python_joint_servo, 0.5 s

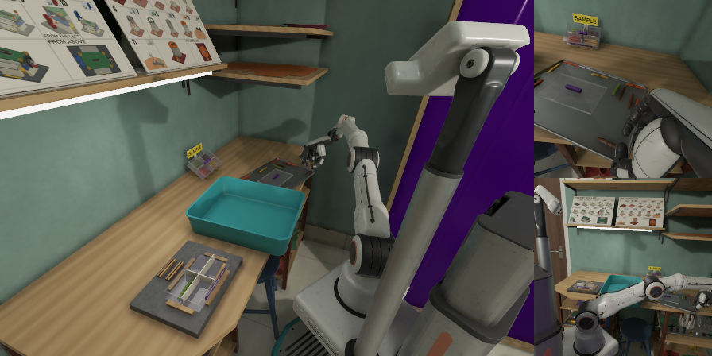R joints 42 58 36 4 107 -88, 670 -344 31, -21 34 -92, 94 32 -9, 3, tips 24 49 154, 25 85 156, 9 62 105, -14 57 94, -31 56 84. Torso joints 316. Base. Camera -177 585 652, 69 -52 -49, -58 -81 4
arm.servo_j([0.738, 1.005, 0.628, 0.072, 1.859, -1.534])
arm.gripper.move(0.003)
arm.move_thumb(0.024, 0.049, 0.154)
arm.move_index(0.025, 0.085, 0.156)
arm.move_middle(0.009, 0.062, 0.105)
arm.move_ring(-0.014, 0.057, 0.094)
arm.move_little(-0.031, 0.056, 0.084)
torso.move(0.316)
base.move(0.000, 0.000, 0.000)

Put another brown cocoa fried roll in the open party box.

arm.servo_j([0.739, 0.981, 0.724, 0.121, 1.769, -1.536])
arm.gripper.move(0.002)
arm.move_index(0.025, 0.084, 0.156)
arm.move_ring(-0.014, 0.057, 0.093)
arm.move_little(-0.030, 0.055, 0.084)
